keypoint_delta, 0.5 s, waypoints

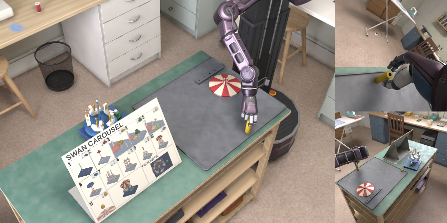R 350 1316 1158, 0 100 0, 2 0 -100, 30, tips 13 18 105, 20 61 105, 5 61 105, -8 34 56, -18 33 51. Base. Camera 2197, 0 74 68, 100 0 0

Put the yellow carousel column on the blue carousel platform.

R500500501500500487500499509t500507500i500494500m500494500r500500499l500500499 B500500500
